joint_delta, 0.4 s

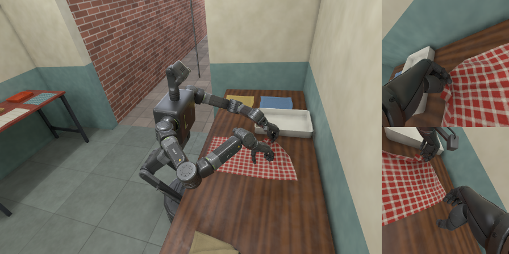R joints 84 50 -68 101 76 -69 8, 543 -184 173, 5 -6 -100, 76 65 0, 54, tips 15 12 125, 21 82 126, 4 82 125, -13 82 122, -27 84 109. L joints 71 13 -60 83 25 -102 74, 597 70 101, 0 0 -100, -90 -43 0, 0, tips 17 -59 116, 25 -46 122, 4 -52 123, -13 -51 122, -28 -53 109. Torso joints 250. Base. Camera 549 -1005 986, -34 74 -58, 94 32 -13

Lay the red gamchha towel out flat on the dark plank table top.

R500500500500500500500501t500500500i500500500m500500500r500500500l500500500 L511500508498506491491500t502488493i495507497m500505498r500501500l501501500 B500500500
